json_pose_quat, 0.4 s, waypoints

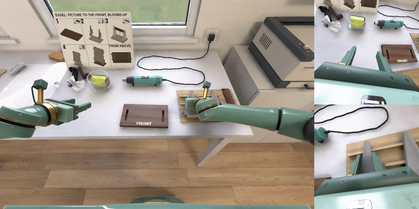R 589 -178 24, 76 3 -64, 3 -100 -1, 31. L 466 295 150, 74 -20 -64, -26 -97 0, 60. Base. Head 0 54. Camera 147 0 583, 59 0 -81, 0 -100 0
{"right": {"position": [0.589, -0.178, 0.024], "rotation": [0.010, -0.907, -0.014, -0.421], "gripper": 0.031}, "left": {"position": [0.466, 0.295, 0.150], "rotation": [0.055, 0.898, -0.120, 0.420], "gripper": 0.060}, "base": [0.000, 0.000, 0.000], "head": [-0.001, 0.944]}

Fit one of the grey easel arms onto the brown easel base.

{"right": {"position": [0.589, -0.178, 0.032], "rotation": [0.011, -0.907, -0.017, -0.420], "gripper": 0.022}, "head": [-0.003, 0.942]}
